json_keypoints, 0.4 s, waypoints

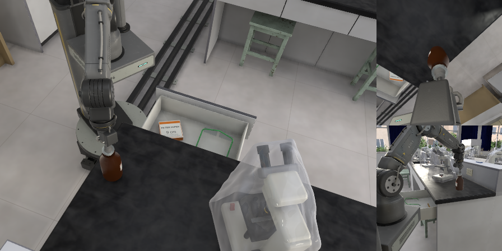R 593 -290 345, 23 -12 -97, -2 -99 12, 0. Camera 1067 -474 1094, -43 46 -78, 64 76 9
{"arm": {"points": [565.8, -276.2, 460.9, 593.6, -280.2, 343.8, 593.3, -300.1, 346.1]}}

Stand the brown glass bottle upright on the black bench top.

{"arm": {"points": [624.4, -309.1, 455.8, 655.4, -315.7, 339.6, 654.6, -335.5, 342.2]}}
